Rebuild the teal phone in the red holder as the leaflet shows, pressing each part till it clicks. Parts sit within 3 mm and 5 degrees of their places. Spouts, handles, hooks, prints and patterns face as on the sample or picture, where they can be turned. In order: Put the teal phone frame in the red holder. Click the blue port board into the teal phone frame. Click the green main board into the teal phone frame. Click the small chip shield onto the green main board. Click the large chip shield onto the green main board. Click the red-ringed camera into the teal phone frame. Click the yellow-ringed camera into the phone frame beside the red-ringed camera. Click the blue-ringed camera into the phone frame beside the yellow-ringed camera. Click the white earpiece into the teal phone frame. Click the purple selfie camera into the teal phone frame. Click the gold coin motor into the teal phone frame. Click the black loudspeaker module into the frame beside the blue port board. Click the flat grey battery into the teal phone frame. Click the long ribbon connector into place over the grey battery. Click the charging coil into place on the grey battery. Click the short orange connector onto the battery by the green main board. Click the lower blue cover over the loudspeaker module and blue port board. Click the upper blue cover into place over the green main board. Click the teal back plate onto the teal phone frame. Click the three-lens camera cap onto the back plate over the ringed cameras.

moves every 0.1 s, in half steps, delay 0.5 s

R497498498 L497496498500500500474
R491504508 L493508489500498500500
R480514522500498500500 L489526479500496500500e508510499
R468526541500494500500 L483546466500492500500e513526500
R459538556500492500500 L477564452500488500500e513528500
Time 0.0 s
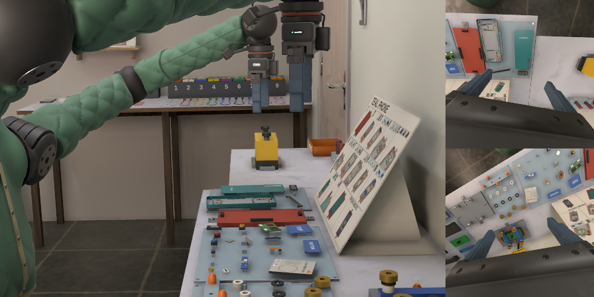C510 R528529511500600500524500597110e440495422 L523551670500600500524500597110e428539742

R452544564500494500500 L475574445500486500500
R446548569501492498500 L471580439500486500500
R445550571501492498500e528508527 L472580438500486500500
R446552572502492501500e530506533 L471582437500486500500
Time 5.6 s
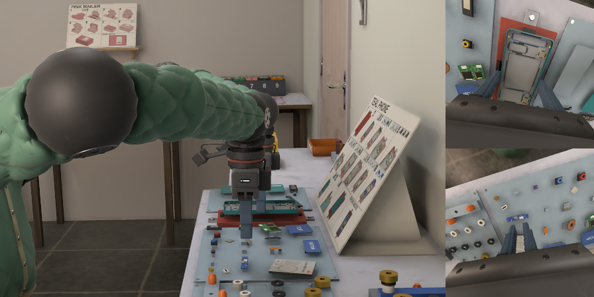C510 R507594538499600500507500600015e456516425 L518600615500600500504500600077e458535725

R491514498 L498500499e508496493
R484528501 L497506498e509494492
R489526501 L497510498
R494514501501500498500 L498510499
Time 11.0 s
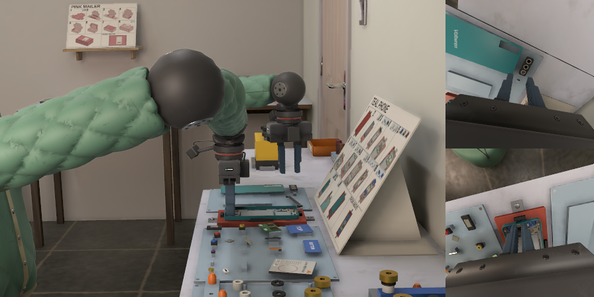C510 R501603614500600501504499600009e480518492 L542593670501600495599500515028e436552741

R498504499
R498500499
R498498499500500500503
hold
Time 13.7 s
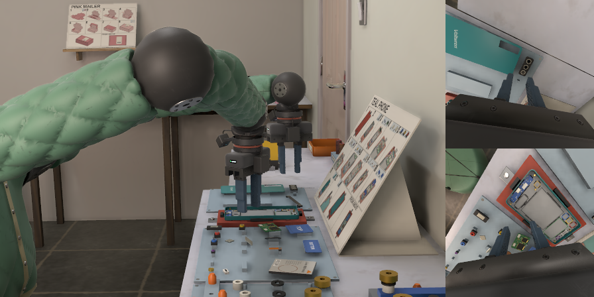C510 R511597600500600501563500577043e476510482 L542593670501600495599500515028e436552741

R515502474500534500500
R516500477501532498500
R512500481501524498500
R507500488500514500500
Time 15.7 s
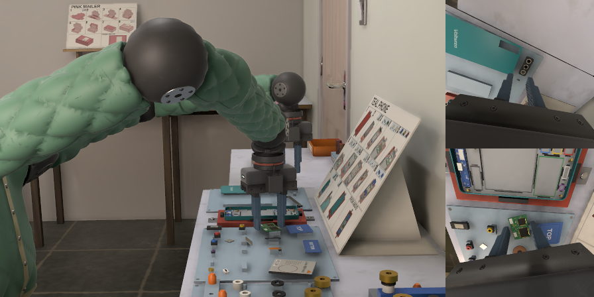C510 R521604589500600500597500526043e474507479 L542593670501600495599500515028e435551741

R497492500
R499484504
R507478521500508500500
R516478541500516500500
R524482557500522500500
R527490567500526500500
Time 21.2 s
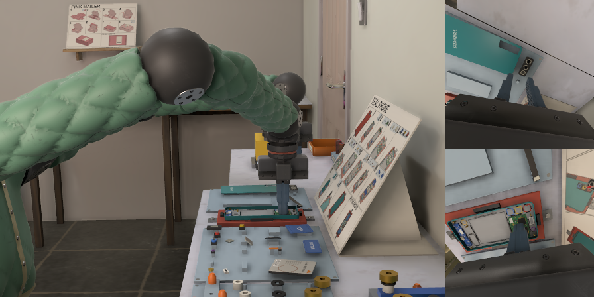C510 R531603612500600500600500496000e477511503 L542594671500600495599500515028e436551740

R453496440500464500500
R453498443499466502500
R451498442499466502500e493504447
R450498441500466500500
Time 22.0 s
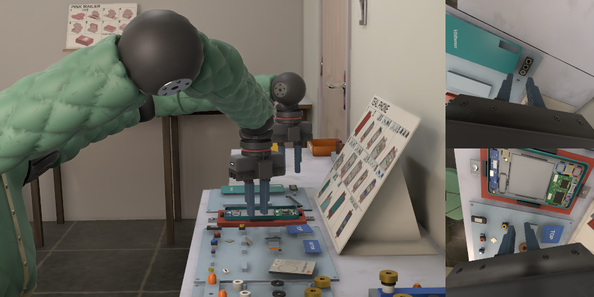C510 R514598590500600500592500540020e473504478 L542593670501600495599500515028e435551741

R480504477500486500500e500508487
R489502489
hold
hold
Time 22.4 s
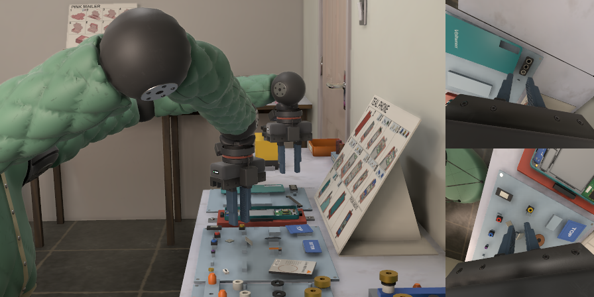C510 R504598578500600500579500562020e469504463 L542593670501600495599500515028e435551741

hold
R495510504500498500500
R490524510500496500500
R492530507
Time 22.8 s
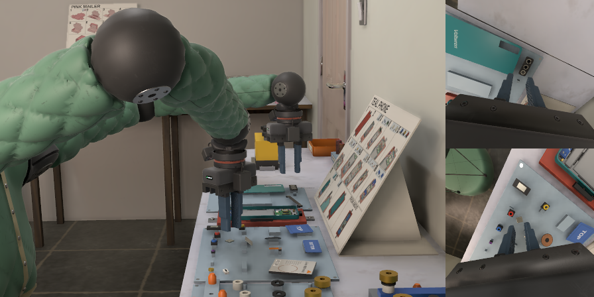C510 R500599574500600500573500569020e467504458 L542593671501600495599500515028e435551741

R496528502
R498516499
hold
hold
R498498499500500500491
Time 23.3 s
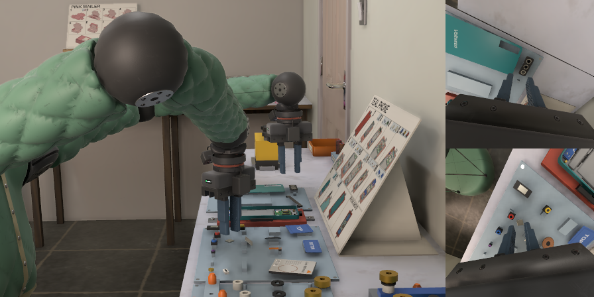C510 R499602575500600500572500570020e468506459 L542593670501600495599500515028e435551741

hold
hold
hold
hold
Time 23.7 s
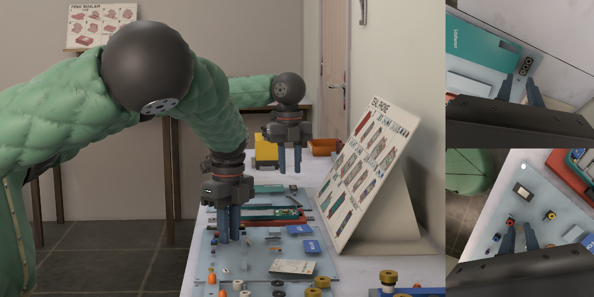C510 R499606575500600500572500570020e470508460 L542593670501600495599500515028e435551741

hold
R497478498
R499460502500498500500
R514462518500490500500
R529474538500480500500e520512543
R542484553500472500500e526520558
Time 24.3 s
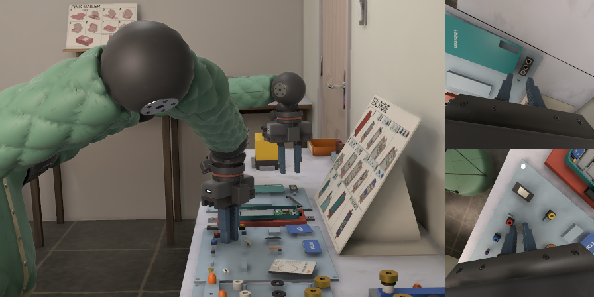C510 R499606575500600500572500570013e470508460 L542593670501600495599500515028e435551741

R547490560501466498500
R549494558501466498500
R549494558501468498500
R547496560500468500500
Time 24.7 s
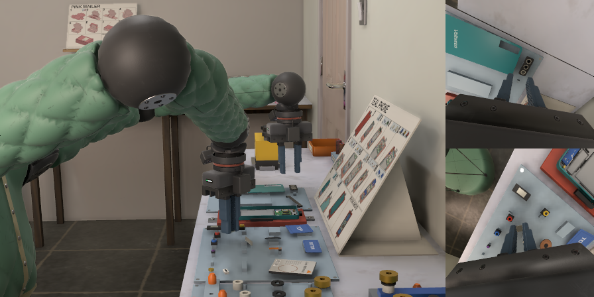C510 R500601577500600500569500572013e469506460 L542593670501600495599500515028e435551741

R549496561498466499500
R549500561500466497500e523536578
R547500560501468498500e519536576
R545504556501468498500
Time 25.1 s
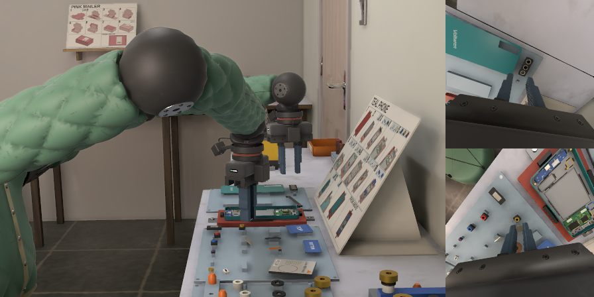C510 R511599589500600500550500586013e474511472 L542594671501600495599500515028e435552741

R539510548501472498500 L497496498
R529510535501480498500
R517506524501488498500
R505502509501494498500
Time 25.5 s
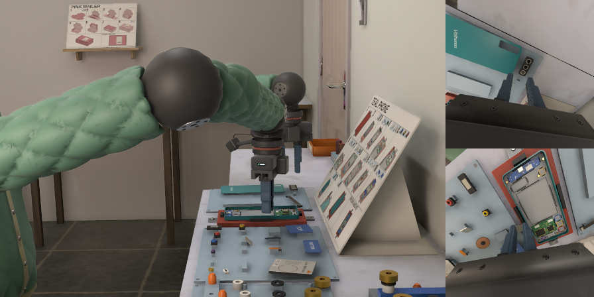C510 R523599603500600500527501596013e479518486 L542593671501600495599500515028e435551741

R499498502
hold
hold
R498500499
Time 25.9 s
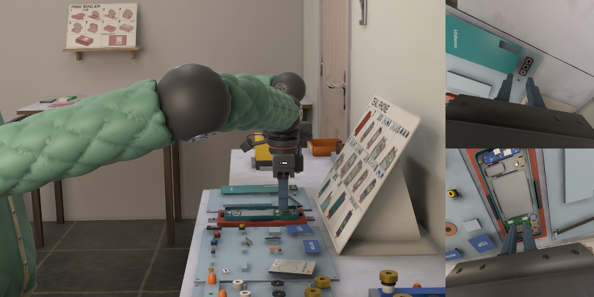C510 R532601613499600500507500600013e482524498 L542594670501600495599500515028e435551741

R500504497
R500504497
R497502498
R497500498
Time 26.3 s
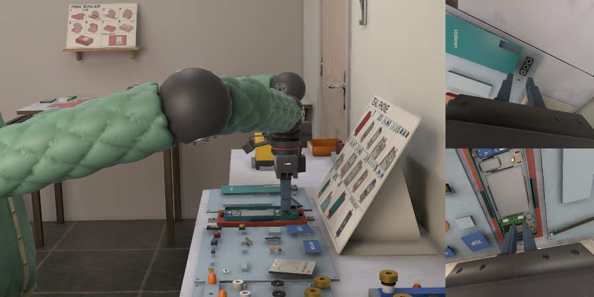C510 R533602615500600500504500600013e483525499 L542593670501600495599500515028e435551741

R498500499500500500511
hold
hold
hold
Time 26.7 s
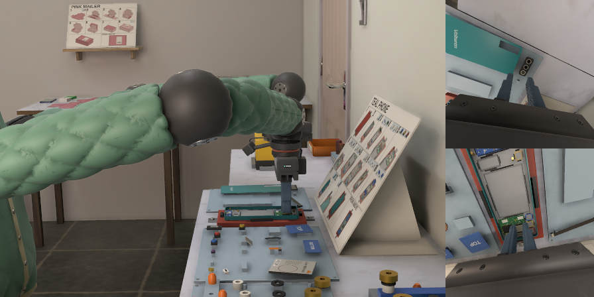C510 R533603615500600500504500600013e483526499 L542593670501600495599500515028e435551741

hold
hold
R498492499
R497488498500500500476
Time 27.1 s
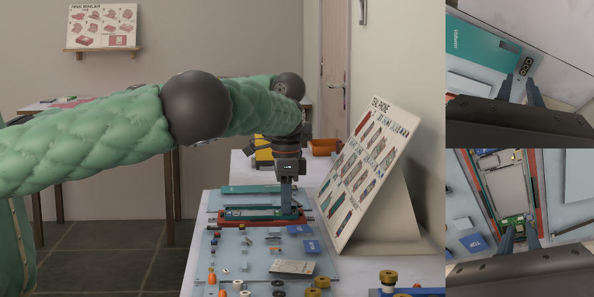C510 R533603615500600500504500600024e483526499 L542593670501600495599500515028e435551741

R497488498
hold
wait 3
R496502499
R496508499
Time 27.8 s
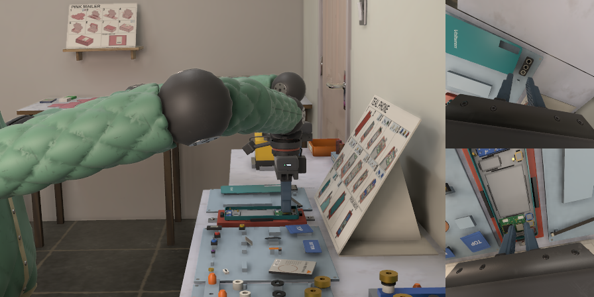C510 R533602615500600500504500600007e483526499 L542593670501600495599500515028e435551741

R498514499
R498520499
R498520499
hold
hold
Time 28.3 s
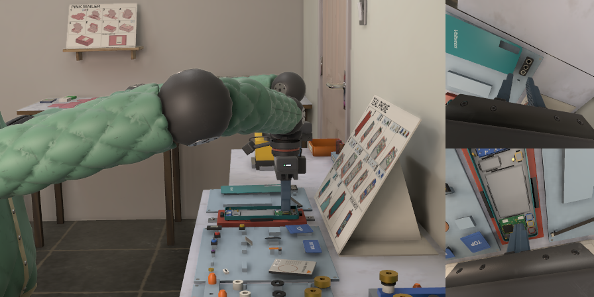C510 R533603615500600500504500600000e483526499 L542593670501600495599500515028e435551741

R498502499
R496486495499500502528
R488476476500500510500
R479472456502498520500e502510471
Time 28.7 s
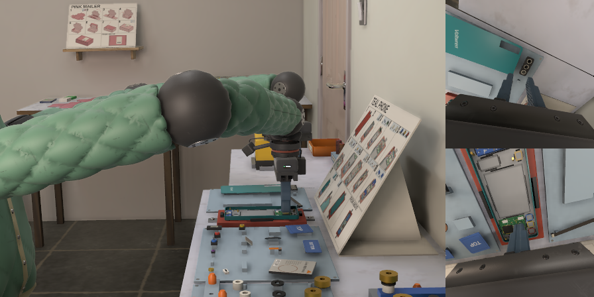C510 R533603615500600500504500600000e483527499 L541593670501600495599500515028e436551741

R472478438502498527500
R469484430503500532500
R469490430503500535500
R471494429500500536500
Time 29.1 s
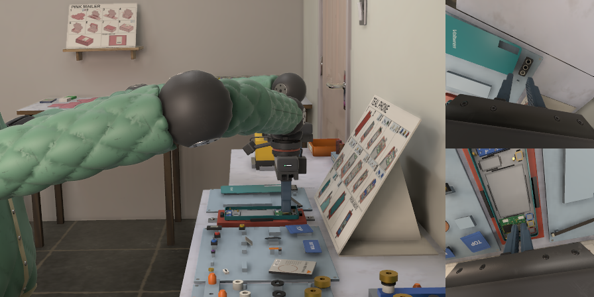C510 R533602614498600500504501600017e483526499 L542594671500600495599500515028e436551741

R471496429500500536500
R469498430501500534500e504544460
R468500427501498534500e502542461
R470498431501498534500e501544466
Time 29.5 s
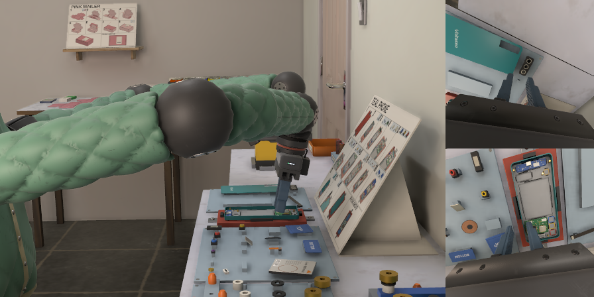C510 R527598601477597502503499600028e483529488 L542593670501600495599500515028e435551741

R473502433501500534500e502548468
R476506440501500528500
R482506455501500521500
R487504472499500514500
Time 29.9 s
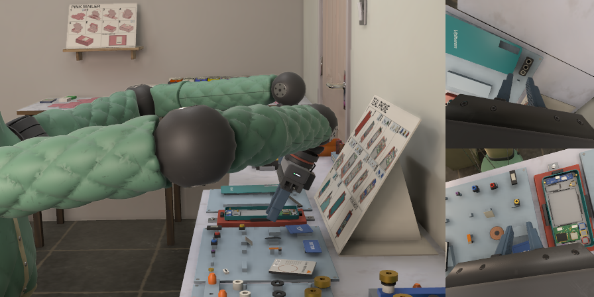C510 R521598585453588503503499600028e483536475 L542593670501600495599500515028e435552741

R491502488499500507500
hold
R498498499
hold
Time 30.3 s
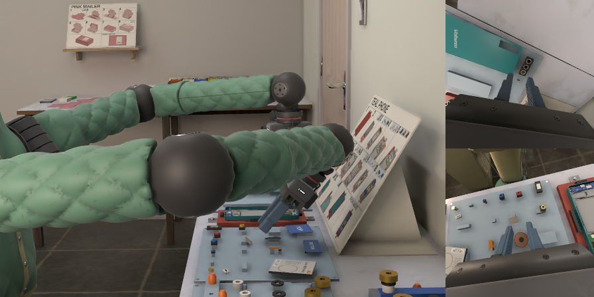C510 R515599572434575504503498600028e482544465 L542593670501600495599500515028e435552741

R497498498
R488502499498500499500
R480506500496500499500
R474510500496500499500
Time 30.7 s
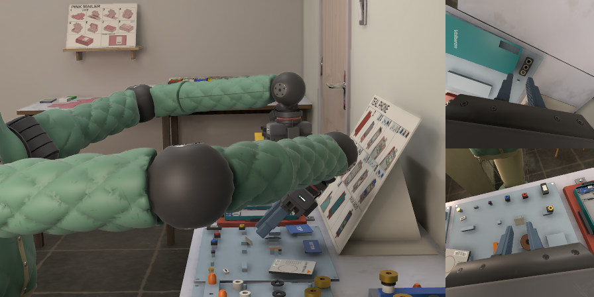C510 R514600570431572504504498600028e482547462 L542593671501600495599500515028e435552741

R474510500496500499500
R480510500e502506507
R486508499e502506507
R491504498
hold
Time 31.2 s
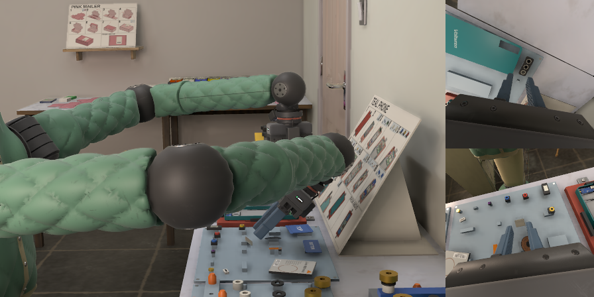C510 R512601570431572503504500600028e482547462 L542593670501600495599500515028e435552741

R498496499500500500491
hold
hold
R496498499
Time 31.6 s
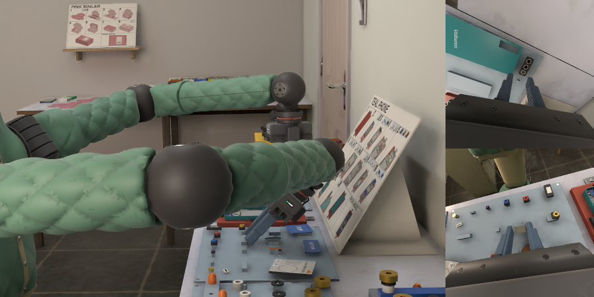C510 R508604570431573501504502600028e481547461 L542593670501600495599500515028e435552741

hold
hold
hold
hold
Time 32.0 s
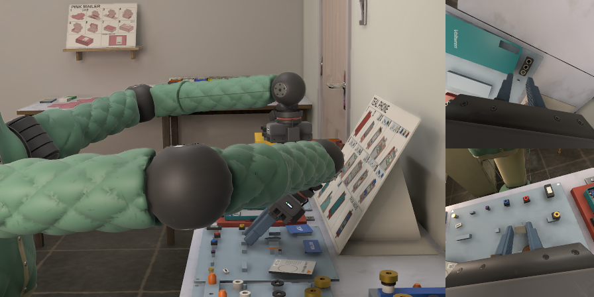C510 R508604570431573501504502600021e481547461 L542593670501600495599500515028e435552741

R510484497
R522472502501500498500
R524472518500500490500
R522478537500500480500
R523482551501500470500e508466552
R525486555500500467500e505460555
R526490558500500464500e506466558
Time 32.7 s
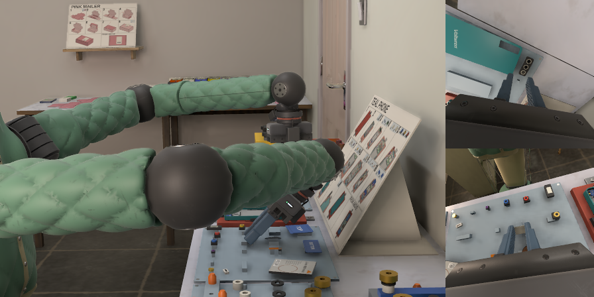C510 R509603570431573501504502600021e481547461 L542593670501600495599500515028e435552741

R527496557500500464500
R529496558500500464500
R527498557500500467500
R526498558500500467500
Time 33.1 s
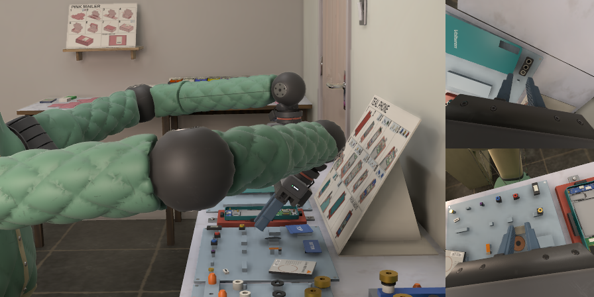C510 R515599577442581501504501600021e482541468 L542593671501600495599500515028e435552741

R527498559501500466500e500476561
R525502555500498467500
R523506548501500470500
R517508534502500478500
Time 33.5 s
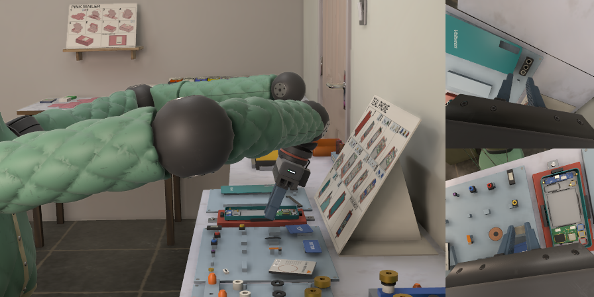C510 R522598590465594501504501600021e483532478 L542593670501600495599500515028e435552741

R508504522501500486500
R502500507
R499498502500500497500
hold
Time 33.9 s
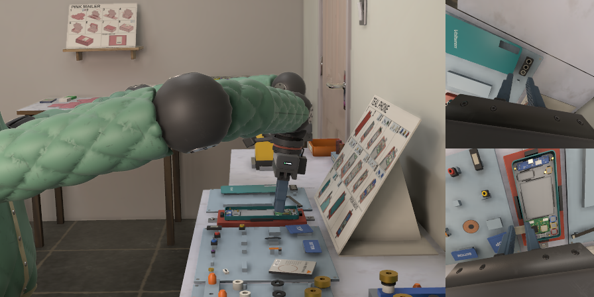C510 R528598603488599500503501600021e482526488 L542593670501600495599500515028e435552741

hold
R497502498
R498506496500502500500
R500506497
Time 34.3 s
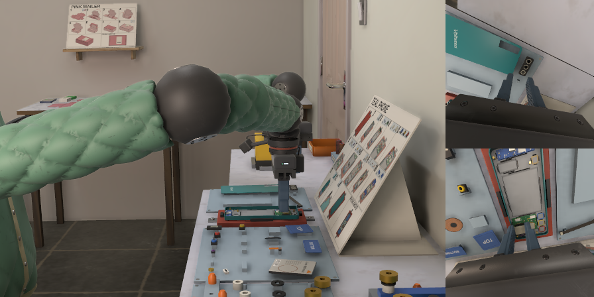C510 R531600609500600500504500600021e482524493 L542593670501600495599500515028e436551741

R498502499
hold
R497498498500500500504
hold
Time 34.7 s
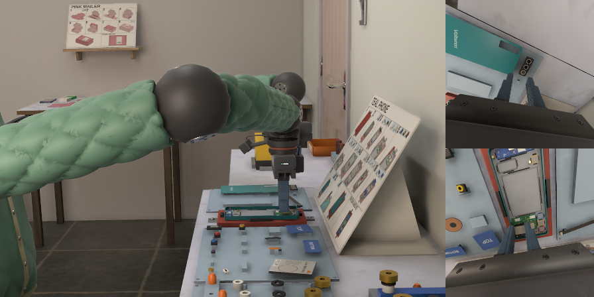C510 R531601609500600500504500600021e482524493 L542593670501600495599500515028e435552741

hold
hold
hold
hold
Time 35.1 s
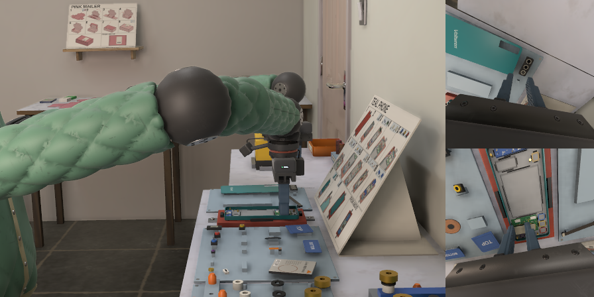C510 R531602609500600500504500600021e482525493 L542593670501600495599500515028e435552741

hold
R498496499
R498494499501500498475
hold
R501496498500500500500
hold
R498498499
hold
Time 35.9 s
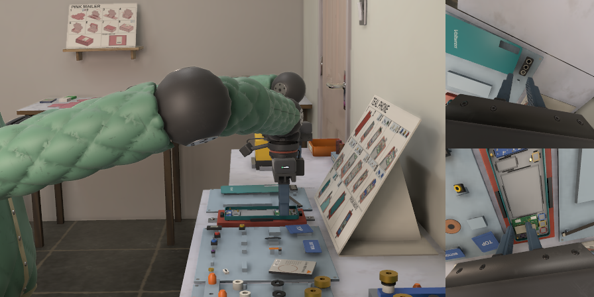C510 R531602608500600500504500600025e482525493 L542593670501600495599500515028e435552741

hold
hold
hold
R498502499
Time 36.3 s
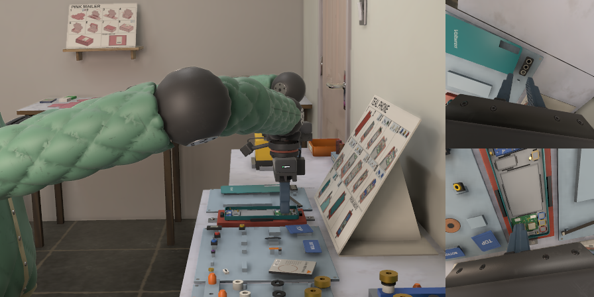C510 R532602608500600500504500600000e482525493 L542593670501600495599500515028e435552741

R498508499
R498514499
R497518500
R498520499
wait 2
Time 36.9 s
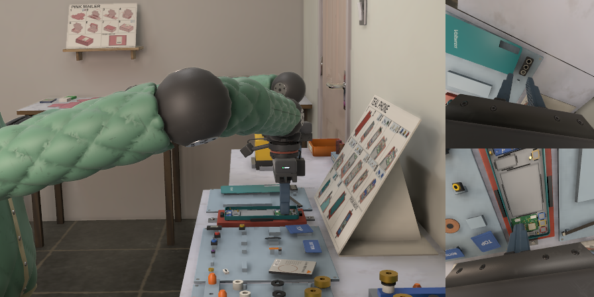C510 R532603608500600500504500600000e482525493 L542593670501600495599500515028e435552741

hold
R497498500
R494478495
R476466482e494482488
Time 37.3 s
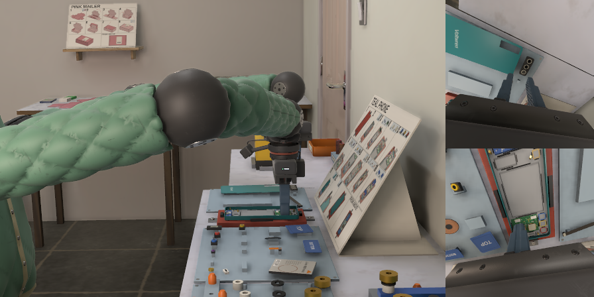C510 R532603608501600500504500600000e483526493 L541593670501600495599500515028e436551741

R457462464500498500516
R441470449500496500500
R431480442500496500500
R430490437500496500500
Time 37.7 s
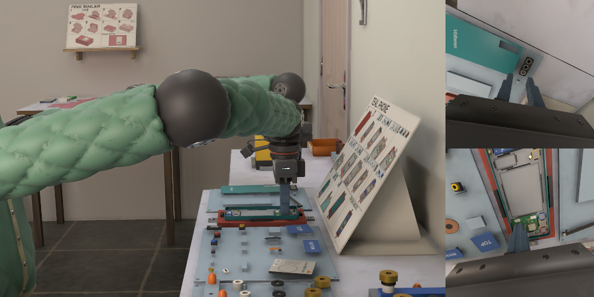C510 R532602609500600500504500600000e483526493 L542594670501600495599500515028e436551741

R430496440500496500500e487490439
R430498440502496501500e484490442
R428496439499496502500
R431500442499496502500
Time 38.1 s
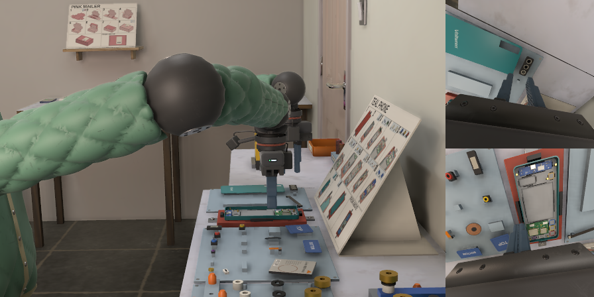C510 R522596600500600500502500600010e480520484 L541593670501600495599500515028e435552741

R443502450500496500500
R460504464
R473502476
R485500491
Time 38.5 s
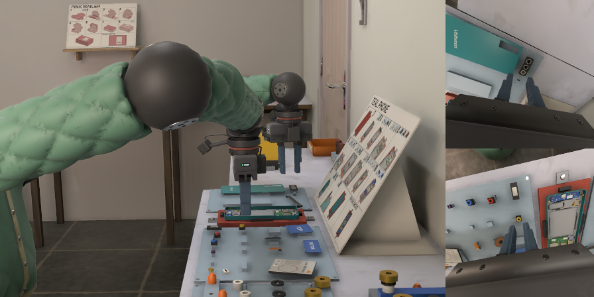C510 R507596587501600500499500600016e475515469 L542593670501600495599500515028e435551741

R492498497
hold
hold
R491514498500502500500
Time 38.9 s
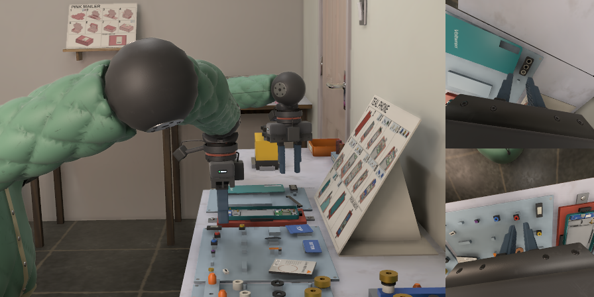C510 R496597578501600500497500600016e471513457 L542593670501600495599500515028e435552741

R487530497500504500500
R490526497e510516510
R496514499500502500500e508510509
R497504500e507508508
hold
